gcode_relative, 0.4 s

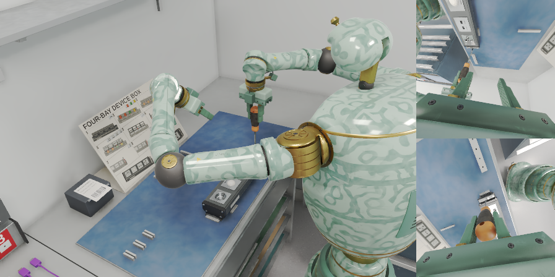R 462 67 219, 0 0 -100, -96 -28 0, 33. L 512 254 285, 12 -67 -73, 98 17 0, 55. Base. Camera -416 779 904, 72 -41 -56, -54 -84 -8

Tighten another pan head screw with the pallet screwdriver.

T1 G91 G1 X1.9 Y-0.4 Z0.1 A0.0 B0.3 C47.7 S0.0
